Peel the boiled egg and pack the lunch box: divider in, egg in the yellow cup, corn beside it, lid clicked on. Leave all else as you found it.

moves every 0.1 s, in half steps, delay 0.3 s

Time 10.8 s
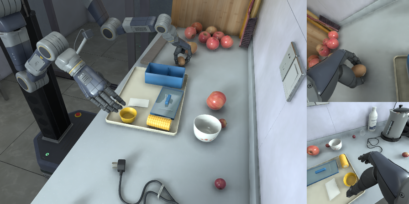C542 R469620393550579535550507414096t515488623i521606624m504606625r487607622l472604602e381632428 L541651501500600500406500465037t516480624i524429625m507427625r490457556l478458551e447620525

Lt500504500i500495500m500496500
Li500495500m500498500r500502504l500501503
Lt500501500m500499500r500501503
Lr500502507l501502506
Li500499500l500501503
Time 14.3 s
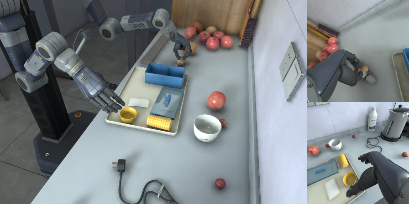C542 R469620393550579535550507414096t515488623i521606624m504606625r487607622l472604602e381632428 L540646501502600500403502478015t517465621i523439624m506432623r490460560l479460554e445621527

L499516503t499508501m500500501
L496508501t500505501r500500502l500501504
L496506501t500505500i501496500m500497500r500500502l500500502
Lt500510500i501490500m500491500r500500502
L500498500i500491500r500500502
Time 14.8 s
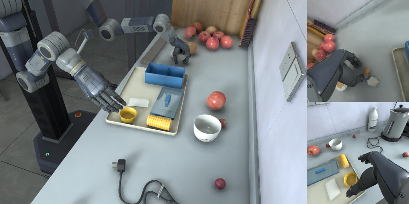C542 R470620393550579535550507414096t515488623i521606624m504606625r487607622l472604602e381632428 L539652502500600500403500477029t515475624i523432625m506430625r490460563l479461558e444622527

hold
hold
hold
hold
L498496501
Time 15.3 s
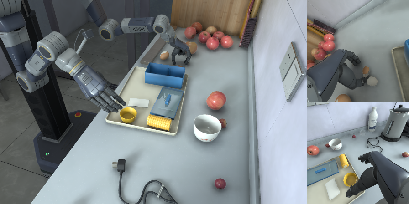C542 R469620393550579535550507414096t515488623i521606624m504606625r487607622l472604602e381632428 L539653502500600500403500477048t515485624i524422625m506422625r490460566l479461560e443622527

L498492501
L498490501
L498488501
L498486501
L498482501
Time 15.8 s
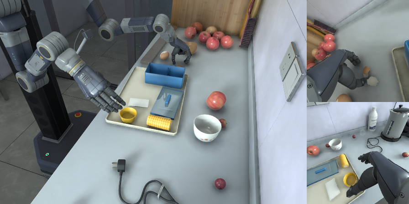C542 R469620393550579535550507414096t515488623i521606624m504606625r487607622l472604602e381632428 L539652502500600500403500477049t515485624i523422625m506422625r490460566l479461560e444622527

L497472499
L497464499
L498462501
L498466501
L499478498
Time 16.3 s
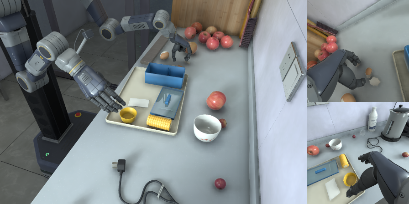C542 R469620393550579535550507414096t515488623i521606624m504606625r487607622l472604602e381632428 L539647502500600500403500477049t515485624i523422625m506421625r490460566l479461560e445621527

L497492499
hold
hold
hold
hold
L492500506500488500500t500501500i500499500m500499500
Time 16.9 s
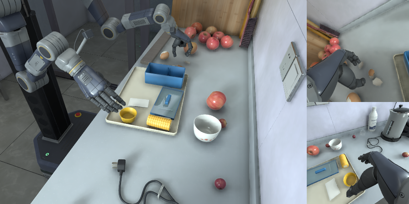C542 R469620393550579535550507414096t515488623i521606624m504606625r487607622l472604602e381632428 L539641502500600500403500477049t515485624i523422625m506421625r490460566l479461560e447620527

L483500511500474500500
L475500517500458500500i500499500m500499500
L469500521500446500500
L465500526500440500500
L463500527500438500500
L464502525501438502500e508494490
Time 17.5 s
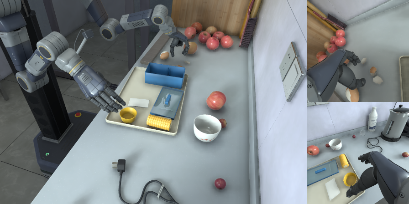C542 R469620393550579535550507414096t515488623i521606624m504606625r487607622l472604602e381632428 L535641505500600500411500455050t515486624i523421625m506421625r490460566l479461560e446620525

L464502525501438502500
L465500526500438500500
L465502526500438500500
L465502526501440502500
L468506524501444502500
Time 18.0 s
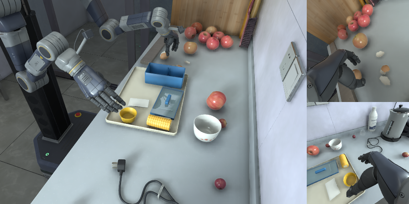C542 R469620393550579535550507414096t515488623i521606624m504606625r487607622l472604602e381632428 L525642512500600500450500413050t515486624i523421625m506420625r490460566l479461560e446620522

L477524516500464500500
L488536508500484500500t500496500i500504500m500504500
L495528503500494500500t500495500i500505500m500505500
Lt500495500i500505500m500505500
Lt500496500i500499500m500505500
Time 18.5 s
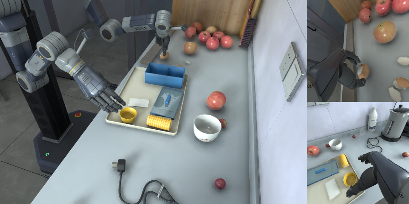C542 R469620393550579535550507414096t515488623i521606624m504606625r487607622l472604602e381632428 L518646517500600500494500400050t515486624i523421625m506421625r490460566l479461560e447618518

Lt501493499i500503499m500502499r500500499l500500499
Lt502482497i499510499m500506498r500500497l500500497
Lt503471492i499516497m499512496l501500497
Lt503469491i498518497m499513496r500500497
Li498520496m500514496r500500497l501499498
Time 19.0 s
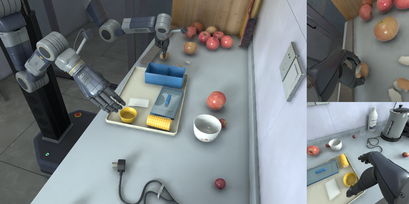C542 R469620393550579535550507414096t515488623i521606624m504606625r487607622l472604602e381632428 L518648518500600500495500400040t515481624i524423625m506427625r490460565l478461559e447619518

L498508501t502479494i498518496r500500497l501500498
L500514500t502488497i499510498m501506499
L499518498t501495499i499502500m500501500r500500501l500500501
L497522499t500499500i500498500m499499500
L498528501t501500500i500498500m499499499
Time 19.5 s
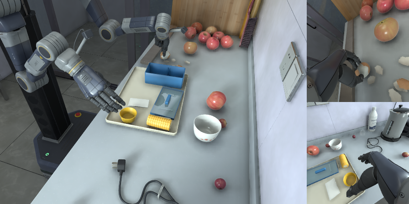C542 R469620393550579535550507414096t515488623i521606624m504606625r487607622l472604602e381632428 L518648518501600500495500400028t515474623i524428625m506432624r490460561l479460555e447619518

L498528501t501499500
L498524504
L497514502t501501500i499497500m500496500
Lt501510500i499491500m501488501r500500502l500500502
L497500499t501513501i499491500
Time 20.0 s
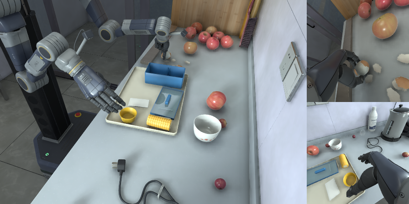C542 R469620393550579535550507414096t515488623i521606624m504606625r487607622l472604602e381632428 L518652517500600500495500400035t514477624i525424625m505430624r490460562l479460556e446619518

Lt500509501i500498500m501494501r500500502
Lr500500502l500500501
Li500503500
L498498501l500501501
L498496501
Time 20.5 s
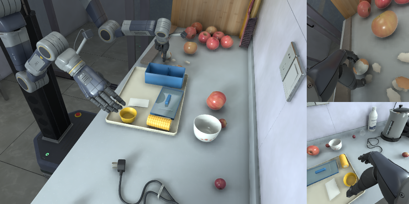C542 R469620393550579535550507414096t515488623i521606624m504606625r487607622l472604602e381632428 L518653517500600500495500400055t515488624i524416625m506419625r491460564l479460558e445620518

L498492501
L498490501
L498488501
L498484501
L498480501
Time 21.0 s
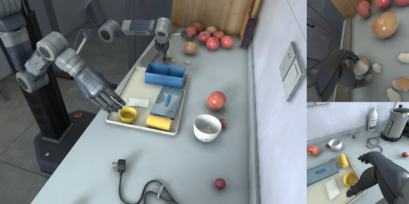C542 R469620393550579535550507414096t515488623i521606624m504606625r487607622l472604602e381632428 L518652517500600500495500400054t515488625i524418625m506419625r491460566l479461559e446620518

L498472501
L498466501
L498462501e508490487
L498466501e504492473
L498480501e501494477
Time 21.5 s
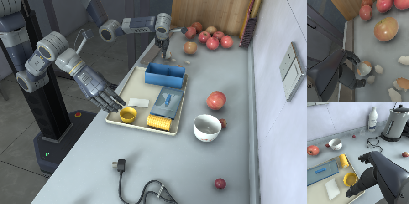C542 R469620393550579535550507414096t515488623i521606624m504606625r487607622l472604602e381632428 L518647517500600500495500400054t515488625i524418625m506419625r491460566l479461559e447619518

L498492501e500498490
hold
hold
L500500500500514500500t500502500i500498500m500498500
L501500502500532500500
